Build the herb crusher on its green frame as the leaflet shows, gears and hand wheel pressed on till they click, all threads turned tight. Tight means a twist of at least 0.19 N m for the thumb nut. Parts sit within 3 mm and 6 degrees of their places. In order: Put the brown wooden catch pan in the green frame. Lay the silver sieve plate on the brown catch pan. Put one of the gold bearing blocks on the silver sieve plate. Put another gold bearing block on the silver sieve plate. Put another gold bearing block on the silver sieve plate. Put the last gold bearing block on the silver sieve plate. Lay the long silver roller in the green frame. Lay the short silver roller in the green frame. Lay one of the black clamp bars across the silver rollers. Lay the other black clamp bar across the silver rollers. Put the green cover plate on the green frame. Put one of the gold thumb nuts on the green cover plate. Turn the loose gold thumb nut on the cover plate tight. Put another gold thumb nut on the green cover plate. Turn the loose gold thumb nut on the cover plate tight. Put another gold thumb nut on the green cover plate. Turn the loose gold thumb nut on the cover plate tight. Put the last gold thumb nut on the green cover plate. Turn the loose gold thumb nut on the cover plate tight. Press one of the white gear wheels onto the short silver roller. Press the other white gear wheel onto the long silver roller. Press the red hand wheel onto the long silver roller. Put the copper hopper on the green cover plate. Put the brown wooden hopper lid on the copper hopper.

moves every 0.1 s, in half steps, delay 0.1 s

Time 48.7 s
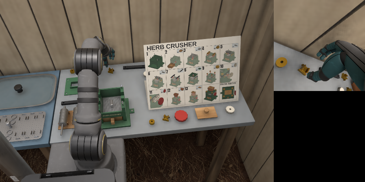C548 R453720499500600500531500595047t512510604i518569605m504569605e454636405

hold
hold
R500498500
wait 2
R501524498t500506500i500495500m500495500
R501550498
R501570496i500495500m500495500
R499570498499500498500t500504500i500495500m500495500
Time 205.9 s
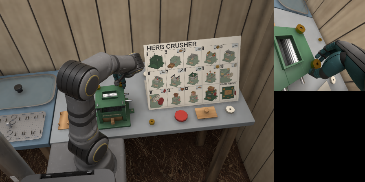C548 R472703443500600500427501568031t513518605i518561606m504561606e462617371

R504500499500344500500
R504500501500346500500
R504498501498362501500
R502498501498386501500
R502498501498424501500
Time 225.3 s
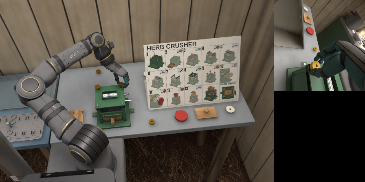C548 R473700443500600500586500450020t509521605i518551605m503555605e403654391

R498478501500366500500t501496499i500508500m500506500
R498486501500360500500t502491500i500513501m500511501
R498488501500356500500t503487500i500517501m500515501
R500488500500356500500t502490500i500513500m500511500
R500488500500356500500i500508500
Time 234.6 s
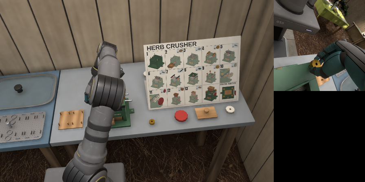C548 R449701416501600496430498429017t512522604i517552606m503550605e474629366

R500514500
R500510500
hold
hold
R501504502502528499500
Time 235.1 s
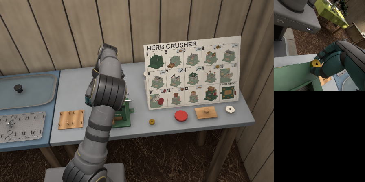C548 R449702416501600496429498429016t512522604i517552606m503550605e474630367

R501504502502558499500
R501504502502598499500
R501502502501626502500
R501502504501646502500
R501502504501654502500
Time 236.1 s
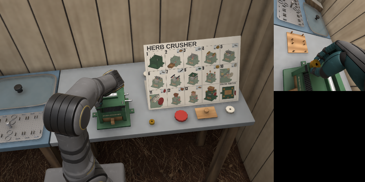C548 R448703417497600500442499581017t512522604i517551605m504550605e450615334

R504502501502646501500
R505498503502640501500e327558446
R504498501502634501500
R504502501502632499500
R504504501500634500500e282700519
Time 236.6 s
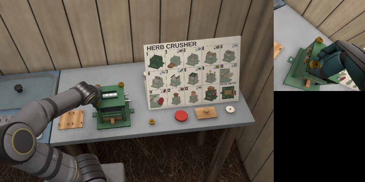C548 R449702417498600503535498594017t510522604i517551606m503551605e414628323

R504506501499640498500e333702543
R504506499498646499500e402648563
R504504499500652500500e462574581
R504502499500654500500e497524599
R503502497501650498500e511512612
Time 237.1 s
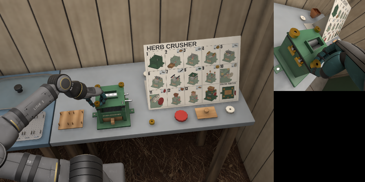C548 R449703417501600503598498519017t510522604i517551605m503551605e393654336

R501502498499630498500t505517495e523500608
R502502499499602498500
R502500499500562500500
hold
hold
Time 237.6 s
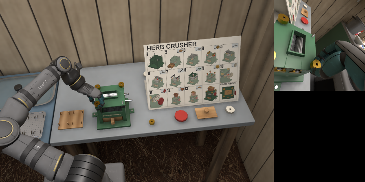C548 R450703417505600502588497454017t511521604i517551605m504550605e396656352

R501500502499502502500
hold
hold
Rt505516496i500489496m500498499
R502498499501494502500t502507499i500495499m500499500
R502498501501472502500t500499500i500501500m500501500
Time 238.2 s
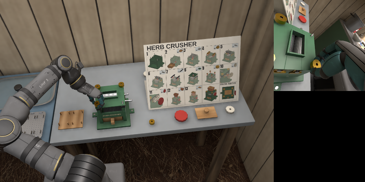C548 R450703417504600501588497453017t511521604i518551605m503550605e396655352

R501498502499442502500t500499500
R499498504499404502500t500499500i500502500m500502500
R499498502499374502500t500499500i500502500m500503500
R499498502498356501500t500497500i500504500m500504500
R498498501498348501500t501495500i500508500m500508500
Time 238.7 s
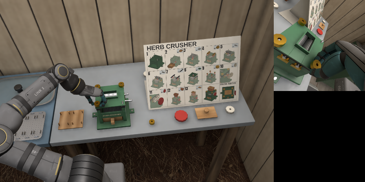C548 R449703417501600502599498516023t511518605i517554606m503554605e397646336

R498498501498344499500t501496500
R498498501498346499500t501500500
R500500500498360499500t501502500
R500504500498376499500t501503500
R502508499498390499500e671436504
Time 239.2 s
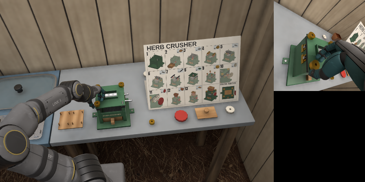C548 R449701417500600501537499593032t512517605i517561606m503561605e428620323

R502510499498396499500e641462516
R504508499498400499500
R504506499499396498500
R502504501499382498500
R503500503502366499500
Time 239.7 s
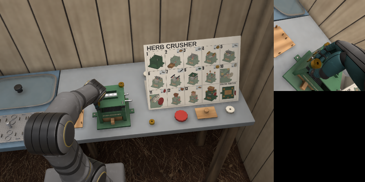C548 R449703416500600499464501593031t513518605i517561606m503561605e450615328

R503498503502354499500
R505498503502348501500
R504498501500346500500
R504500501498344501500
R504500501498344501500
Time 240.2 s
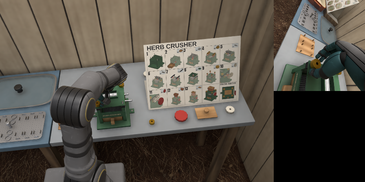C548 R449703417501600501400501504031t513518605i517561606m503561605e459618350

R504500501498348501500
R504500501498368501500
R502498501498394499500
R502498501499432498500
hold
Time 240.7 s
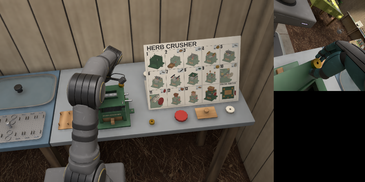C548 R449703417500600500425500433031t513518605i517561606m503561605e461625365

R502500499500488500500
hold
hold
hold
R501500502500504500500t500505500i500494500m500495500
R501500502500506500500
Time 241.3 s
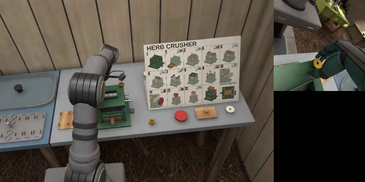C548 R449703417500600500429500430029t513518605i517560606m503560605e461626366

R500500500500508500500t500505500i500494500
R500500500500510500500t500505500i500496500m500495500
R502500499500512500500t500504500i500499499m500495500
R502500501500518500500t500499500m500495500
R502500501500536500500t500505498i500494498m500499499
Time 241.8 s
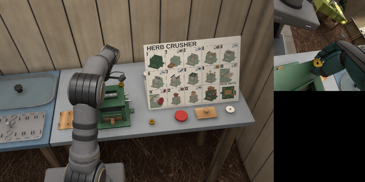C548 R449703417500600500424500435020t512523605i518556605m503555606e461625365

R501500502500562500500t501510497i500491498m500498498
R500500500502596499500t501512497i500489498m500496498
R501498502502624499500t502512497
R501498502502642499500i499490497
R501498502501648502500t502514496i499489497m501496498
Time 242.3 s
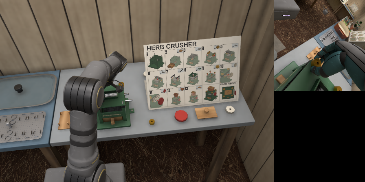C548 R449703417501600500400501496017t513524604i519554606m503554605e460619354

R501498502501650502500
R501498502501648502500
R501500502500646500500
R502500501502644499500
R502498501502632499500e451500421
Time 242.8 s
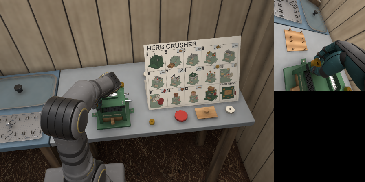C548 R449703417501600499446501584017t512524604i519553606m504554605e453614332

R502498501504618499500
R501496504502606501500
R501496504502602501500e374528478
R501496504502604499500
R501498504500610500500
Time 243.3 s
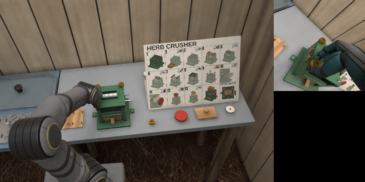C548 R449703417500600501529499596017t512524604i519553606m504554605e433618323

R503500503499622498500
R503502503500636500500t504515496
R503502503500646500500
R502502501500650500500
R502502501500650500500
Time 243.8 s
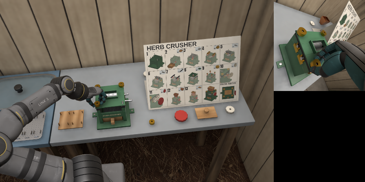C548 R449703417500600500592500540017t513523605i519553606m504553604e399643332

R502500501500646500500
R502500501500630500500
R501500502501604502500
R501500502501566502500
hold
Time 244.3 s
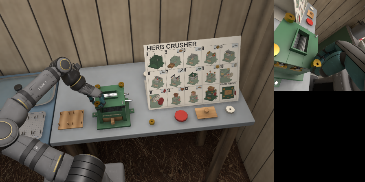C548 R449703417501600500590499457017t512523605i519552605m504553604e396656352

hold
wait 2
R501498502t503511497i499494498m500498500
R501496502501494502500t501503499i500498499m500499500
R501496502501472502500t500499500i500501500m500501500
R499496502501442502500t500499500i500502500m500502500
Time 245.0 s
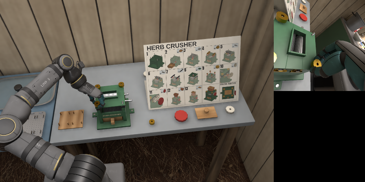C548 R449703417501600500589499454019t512522605i519552605m504554604e397656353

R498496501501402502500t500499500i500503500m500502500
R498496501498372501500t500498500i500503500m500503500
R499498498500354500500t500495500i500507500m500506500
R499498498499346498500m500504500
R499498498500344500500t500498500i499505500m500503501
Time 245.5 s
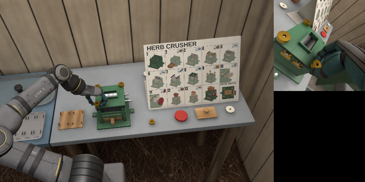C548 R449703417500600500593500537029t512517605i519559605m504559604e399642332

R500498500499346498500
R500502500500360500500
R502506499502376499500e694396485
R502508499500388500500e673430504
R504508499499396498500e643458517
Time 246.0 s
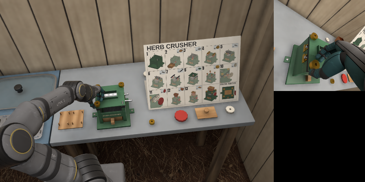C548 R449702417500600500521500598031t512517605i518561605m504560605e434618323

R504508499499398498500m500501500e611476527
R504506501499396498500
R502502501500382500500
R503498503500364500500
R503498503502352499500
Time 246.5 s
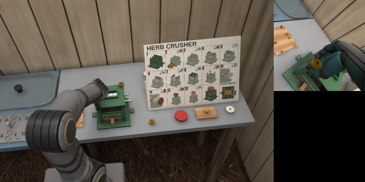C548 R449703416501600499454501589032t512517605i518561605m504561605e452614332

R505498503502346501500
R504500501501344502500
R504500501498344501500
R504500501498344499500
R504500501498348499500
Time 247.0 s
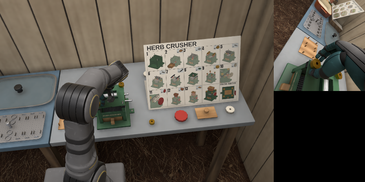C548 R449703417500600500400500501032t512517605i518561605m504561605e461620355

R504500501498366501500
R502498501498392501500
R502498501500432500500
hold
R500500500500488500500
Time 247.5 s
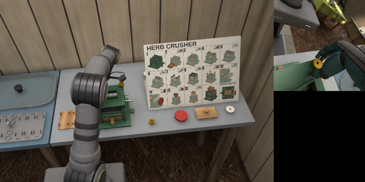C548 R449703417500600500430500429032t512517605i518561605m504561605e462626366

hold
hold
hold
R502500499499504498500t500506500i500495500m500495500
R502500499499506498500
R502500501500508500500t500506500i500495500m500495500
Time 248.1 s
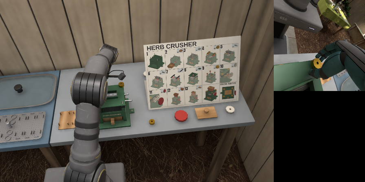C548 R449703417501600500431500428025t512521605i518558605m504558605e462626366

R501500502500510500500t500506500i500495500m500494500
R501500502500512500500t500505500i500495500m500495500
R500500500500516500500t500501500i500499500m500499500
R500500500500536500500t501507498i500496499m500498499
R500500500502562499500t502513496i499492497m500497498
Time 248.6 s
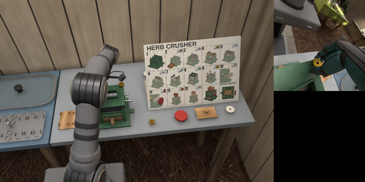C548 R449703417501600500425500434020t512523605i518556606m503555606e462625365

R500500500502596499500t502516494i499490496m500495497
R500498500502624499500t502515495i499490497m500495498
R500498500501642502500t502516495i500489497m500495498
R501498502501650502500
R501498502501650502500
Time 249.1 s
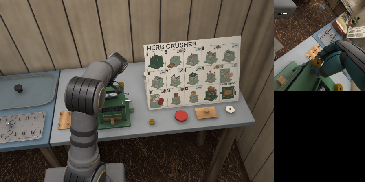C548 R449703417501600500401501514017t512525604i518554605m503553605e460618350

R501498502501650502500
R501498502502650499500
R501498502502648499500
R501498502502636499500e441502416
R501498502502622501500
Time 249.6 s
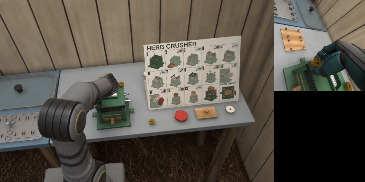C548 R449703417500600499463501593017t511524604i519554605m503553605e450614329

R501496504502612501500
R499494504502608499500e361534476
R500496506502610499500
R502498506499618498500
R501500504500630500500t505517495m501497499
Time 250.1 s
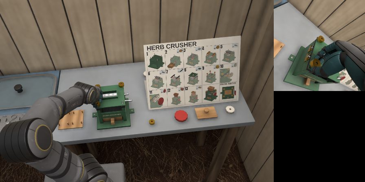C548 R449703417500600500539500592017t511524605i519554605m503553605e423622323

R503502503500642500500
R503502503500650500500
R503502503500652500500
R504500505500652500500
R503500503500642500500
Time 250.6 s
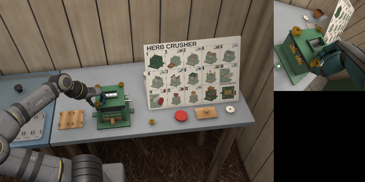C548 R449703417500600501597500524017t512523605i519553605m504552604e395650338

R501500504500624500500e507544611
R501500504498592501500
R501498504498556501500
hold
Rt507518495i499492498m500498500
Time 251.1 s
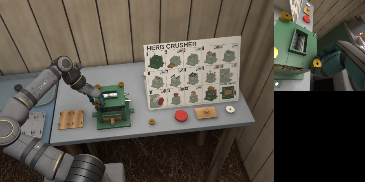C548 R449703417501600500589499455017t510523605i518553605m504553604e396656354

hold
hold
Rt503511498i499496499m500499500
R503496503501494502500t500501500i500499500m500500499
R503496503501472502500t499499500i500501500m500501500
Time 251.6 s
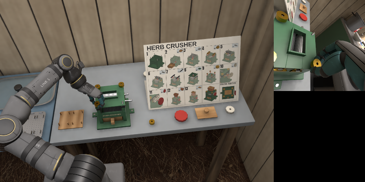C548 R449703417501600500588499453018t511522605i518553605m504553605e397656354

R501496502501442502500t500499500i501502500m500502500
R498496501501402502500t501499500i501503500m500503500
R496496501500372500500t501499500i500503500m500503500
R498498499500354500500t501496499i500506500m500506500
R498498499499346498500t501497499
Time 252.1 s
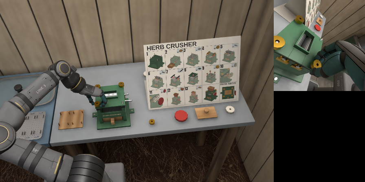C548 R449703417500600500600500506024t511519605i518556605m504556605e397648337

R499498498499344498500
R500498500499346498500t501500500i499502500
R500500500500360500500
R502504499500376500500e696394486
R502508499500388500500e675430503
